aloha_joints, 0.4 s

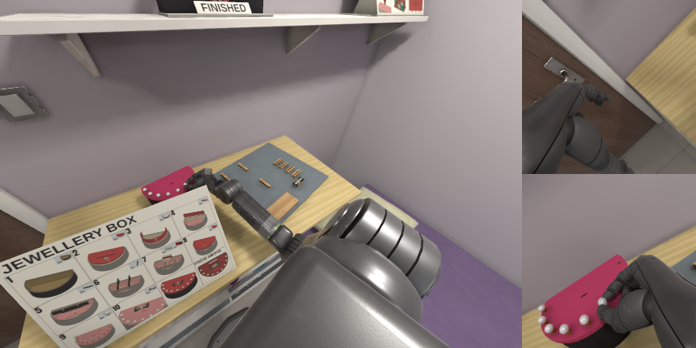R joints 13 13 -2 93 22 -33 66, 601 -217 93, 62 67 -41, 74 -67 1, 0, tips 16 36 124, 16 58 125, 7 44 67, -10 41 60, -22 40 55. L joints 86 40 -57 45 82 -74 -27, 658 378 281, -1 0 -100, -89 45 1, 96, tips 15 13 123, 23 -104 125, 6 -106 126, -10 -40 66, -21 -39 59. Torso joints 313. Base. Head -47 43. Camera 61 -60 628, 47 -54 -70, -73 -68 2
[1.501, 0.692, -0.999, 0.780, 1.427, -1.295, -0.467, 1.00, 0.015, 0.013, 0.123, 0.023, -0.104, 0.125, 0.006, -0.106, 0.126, -0.010, -0.040, 0.066, -0.021, -0.039, 0.059, 0.225, 0.220, -0.039, 1.631, 0.379, -0.579, 1.145, 0.00, 0.016, 0.036, 0.124, 0.016, 0.058, 0.125, 0.007, 0.044, 0.067, -0.010, 0.041, 0.060, -0.022, 0.040, 0.055, 0.313, 0.000, 0.000, 0.000, -0.826, 0.755]

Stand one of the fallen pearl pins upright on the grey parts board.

[1.501, 0.692, -0.999, 0.779, 1.427, -1.295, -0.467, 1.00, 0.015, 0.013, 0.123, 0.023, -0.105, 0.125, 0.006, -0.106, 0.126, -0.010, -0.040, 0.066, -0.021, -0.039, 0.059, 0.225, 0.219, -0.040, 1.630, 0.378, -0.579, 1.144, 0.00, 0.015, 0.039, 0.123, 0.016, 0.056, 0.124, 0.006, 0.044, 0.066, -0.010, 0.042, 0.058, -0.021, 0.041, 0.053, 0.313, 0.000, 0.000, 0.000, -0.825, 0.755]
